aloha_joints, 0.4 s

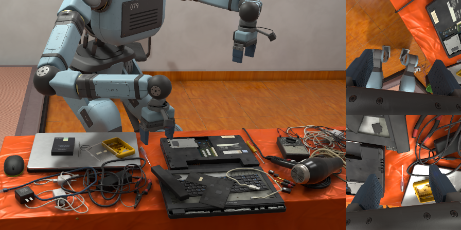R joints 32 52 -29 90 59 -99 43, 590 -507 151, 0 0 -100, -43 -90 0, 80. L joints 83 13 -79 82 82 -98 68, 627 -3 320, 0 0 -100, 0 -100 0, 94. Torso joints 293. Camera 1372 -1629 850, -50 76 -41, 82 56 6
[1.444, 0.220, -1.383, 1.430, 1.425, -1.710, 1.189, 1.00, 0.565, 0.913, -0.503, 1.574, 1.027, -1.722, 0.753, 0.85, 0.293]

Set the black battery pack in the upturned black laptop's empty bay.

[1.444, 0.221, -1.383, 1.430, 1.425, -1.710, 1.189, 1.00, 0.653, 0.817, -0.543, 1.309, 0.969, -1.624, 0.602, 0.40, 0.293]
